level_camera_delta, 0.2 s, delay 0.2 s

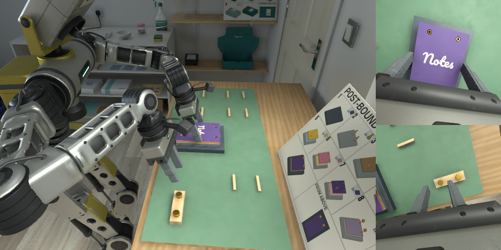R -38 492 491, 34 94 -6, -18 0 -98, 40. L 30 555 756, 33 94 -3, -9 0 -100, 104. Base. Camera 615, -1 58 81, 100 2 0

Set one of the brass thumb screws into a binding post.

R501508499496472505500 L500484500500500500506 B500500500
